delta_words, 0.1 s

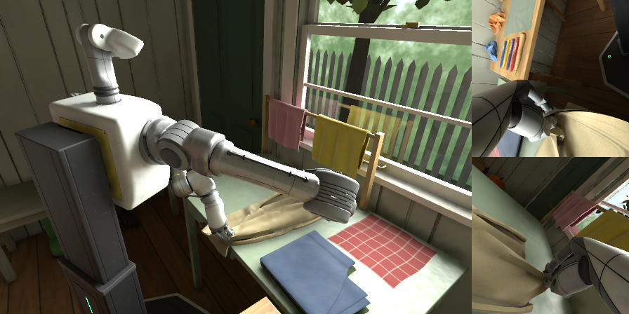R 332 707 956, 14 93 34, -15 -32 94, 0, tips 19 52 132, 26 64 137, 6 57 135, -11 52 131. L -54 728 800, 37 85 38, -15 -34 93, 0, tips 20 -56 129, 23 -68 137, 5 -59 133, -11 -57 132. Base. Camera 1598, -1 46 89, 100 2 0

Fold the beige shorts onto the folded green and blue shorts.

R right 4 down 22 near 4 tipaway 1t501513494i497482494m500495497 L right 2 down 12 near 4 tipaway 1 cw 2 tipleft 1t502476485i499529488m501508496r500500500 B500500500
